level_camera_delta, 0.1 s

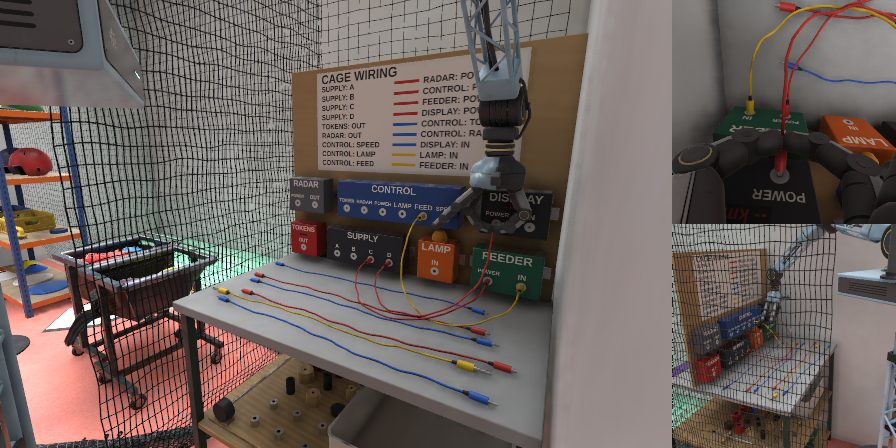R 368 201 814, 3 100 5, -87 1 49, 0, tips 0 -13 158, 30 124 157, 0 8 161, -30 123 159. Base. Camera 390, 0 22 98, 100 0 0

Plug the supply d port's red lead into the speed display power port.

R500494502500500500500t500506496i500500500m500490494r500501499 B500500500
